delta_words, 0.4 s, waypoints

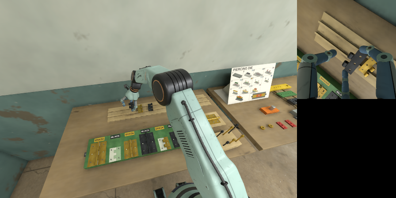R -145 608 525, -32 94 -8, 92 33 22, 71, tips 0 -37 145, 43 20 146, -43 20 146. Base. Head -12 46. Camera 1538, 0 72 70, 100 0 0

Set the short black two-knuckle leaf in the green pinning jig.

R left 20 up 2 near 138 tipnear 1 cw 1 tipleft 4 close 15t500500500i486497498m514497498 B500500500 E500500
